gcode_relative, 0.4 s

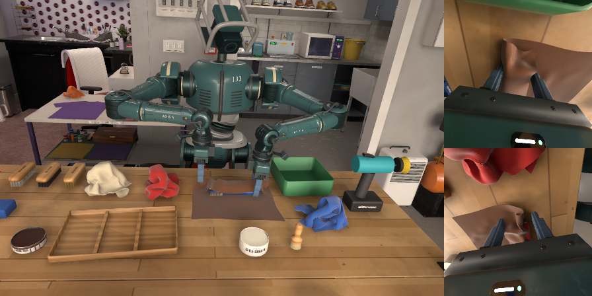R 413 -68 58, 0 0 -100, -100 0 0, 56. L 426 127 15, -1 -9 -100, 100 0 -1, 56. Base. Camera 1350 -55 604, -90 5 -43, 3 100 6

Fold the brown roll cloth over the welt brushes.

T1 G91 G1 X-3.8 Y-0.2 Z-21.2 A0.0 B0.0 C0.0 S49.0
T2 G91 G1 X0.0 Y0.0 Z0.0 A0.0 B0.0 C0.0 S55.4
